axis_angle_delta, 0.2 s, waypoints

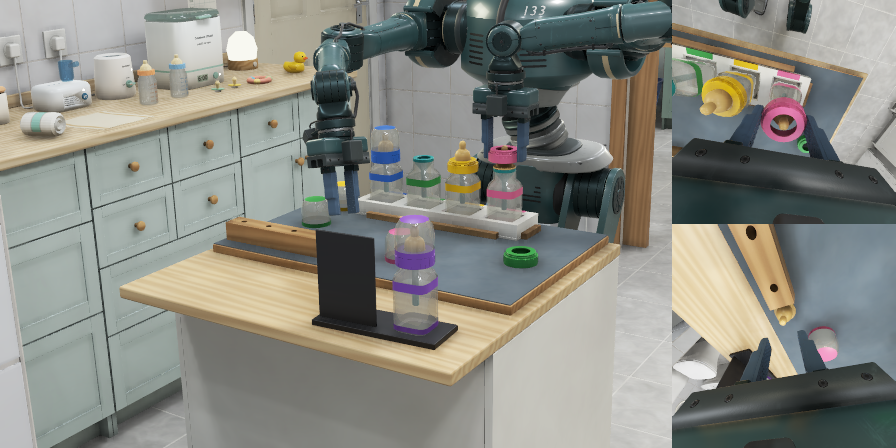R 654 -47 913, 19 21 -96, -98 14 -16, 38. L 377 124 968, 0 0 -100, 1 100 0, 57. Base. Camera 2009 924 1401, -77 -56 -30, -58 81 -4

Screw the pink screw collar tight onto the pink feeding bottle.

right position: 0.6 -0.1 -1.8; rotation: 0.02 -0.26 0.96 3.7
left position: 0.0 0.0 0.1; gripper: 5.2
base: 0.0 0.0 0.0
